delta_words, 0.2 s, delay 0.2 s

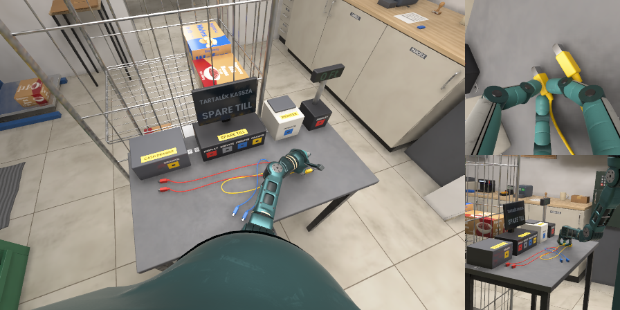R 303 743 493, 49 75 44, -64 65 -41, 10, tips 0 -11 152, 12 7 152, -13 8 152. Base. Head 11 54. Camera 765, 0 81 58, 100 0 0

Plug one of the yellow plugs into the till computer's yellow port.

R up 9 close 10t500506498i492495496m508495496 B500500500 E499500
